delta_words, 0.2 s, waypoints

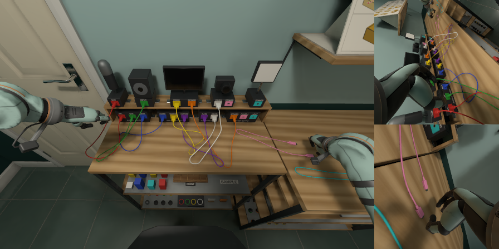R 532 502 299, 44 90 -3, 6 0 100, 13, tips 14 22 91, 14 57 91, 5 37 62. L -292 339 299, -17 90 40, -93 -1 -37, 10, tips 14 -23 90, 15 -56 91, 6 -37 62. Base. Head 0 41. Camera 1366, 0 75 66, 100 0 0

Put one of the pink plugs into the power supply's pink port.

R left 2 down 23 cw 1 open 1t500500500i500499500m500500500 L right 0 tipaway 0 open 1t500500500i500500500m500500500 B500500500
